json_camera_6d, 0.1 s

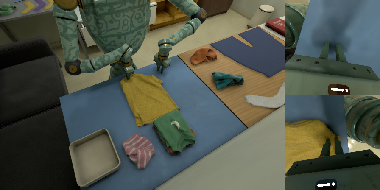R -101 -127 966, -2 56 83, -44 -74 50, 15. L 127 -176 1007, -3 56 83, 74 57 -36, 22. Base. Camera 746, 2 -56 -83
{"right": {"position": [-0.101, -0.127, 0.966], "rotation": [-0.895, 0.359, -0.263, -0.445, -0.744, 0.498], "gripper": 0.015}, "left": {"position": [0.127, -0.176, 1.007], "rotation": [0.667, -0.603, 0.437, 0.744, 0.566, -0.355], "gripper": 0.022}, "base": [0.000, 0.000, 0.000]}

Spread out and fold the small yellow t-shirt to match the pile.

{"right": {"position": [-0.101, -0.126, 0.967], "rotation": [-0.895, 0.359, -0.264, -0.445, -0.745, 0.497], "gripper": 0.015}, "left": {"position": [0.127, -0.178, 1.004], "rotation": [0.644, -0.620, 0.448, 0.764, 0.547, -0.342], "gripper": 0.022}, "base": [0.000, 0.000, 0.000]}
